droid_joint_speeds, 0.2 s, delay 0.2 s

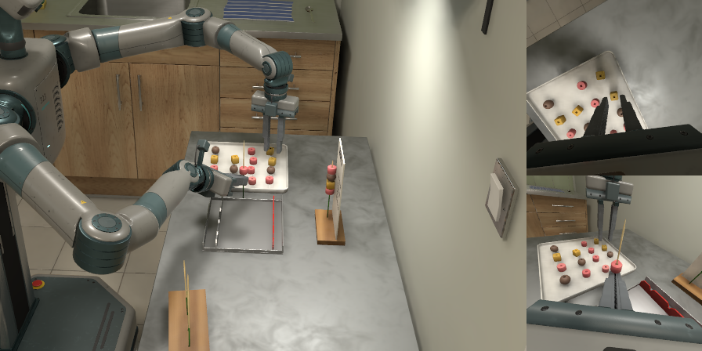R joints 76 47 -92 122 -149 30 50, 635 -29 61, 55 71 -44, 80 -60 1, 2. L joints 99 25 -101 75 99 -85 121, 717 160 63, 0 0 -100, 95 -30 0, 28. Torso joints 577. Base. Camera 695 -1573 1005, 0 86 -51, 100 2 3

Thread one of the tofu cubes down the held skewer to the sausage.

[0.00, 0.00, 0.00, 0.00, 0.00, 0.00, 0.00, 1.00, -0.10, 0.03, -0.11, 0.08, -0.08, 0.22, 0.09, 0.78, 0.000, 0.000, 0.000, 0.00]
